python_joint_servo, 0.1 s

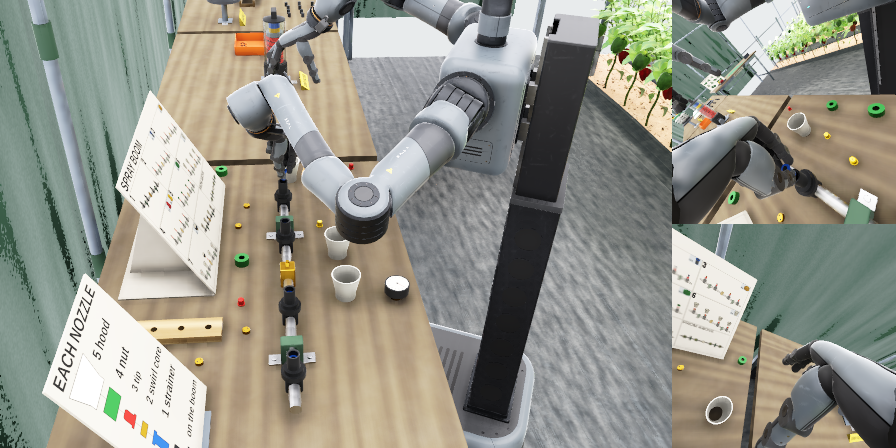R joints 88 51 -56 107 -113 94 -109, 505 3 1120, 0 0 -100, 100 0 0, 96, tips 17 -13 122, 29 106 123, 6 107 125, -18 107 121. L joints 21 71 -11 124 109 -83 -49, 441 213 982, 0 0 -100, 9 100 0, 7, tips 16 -35 124, 25 -59 125, 6 -58 124, -13 -42 58. Torso joints 641. Base. Camera -94 1362 1716, 27 -77 -57, -94 -35 2
right.servo_j([1.545, 0.886, -0.984, 1.861, -1.964, 1.647, -1.906])
right.gripper.move(0.096)
right.move_thumb(0.017, -0.013, 0.122)
right.move_index(0.029, 0.106, 0.123)
right.move_middle(0.006, 0.107, 0.125)
right.move_ring(-0.018, 0.107, 0.121)
left.servo_j([0.365, 1.245, -0.194, 2.166, 1.910, -1.442, -0.847])
left.gripper.move(0.007)
left.move_thumb(0.016, -0.035, 0.124)
left.move_index(0.025, -0.059, 0.125)
left.move_middle(0.006, -0.058, 0.124)
left.move_ring(-0.013, -0.042, 0.058)
torso.move(0.641)
base.move(0.000, 0.000, 0.000)

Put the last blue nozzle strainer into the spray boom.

right.servo_j([1.545, 0.886, -0.984, 1.862, -1.963, 1.648, -1.905])
left.servo_j([0.349, 1.236, -0.212, 2.164, 1.885, -1.426, -0.862])
left.gripper.move(0.000)
left.move_thumb(0.017, -0.042, 0.122)
left.move_index(0.025, -0.055, 0.124)
left.move_middle(0.006, -0.055, 0.123)
left.move_ring(-0.013, -0.043, 0.058)
